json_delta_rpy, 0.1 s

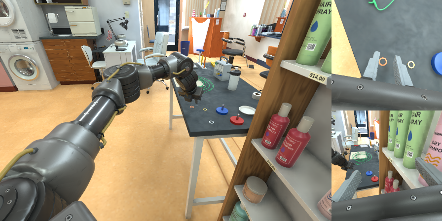R 498 -51 360, 90 44 -7, 44 -85 28, 110. L 784 417 42, 60 13 -79, 21 -98 0, 28. Camera 119 57 438, 66 54 -52, 64 -77 0

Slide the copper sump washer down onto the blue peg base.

{"left": {"position": {"x": -0.4, "y": 0.9, "z": -5.1}}}
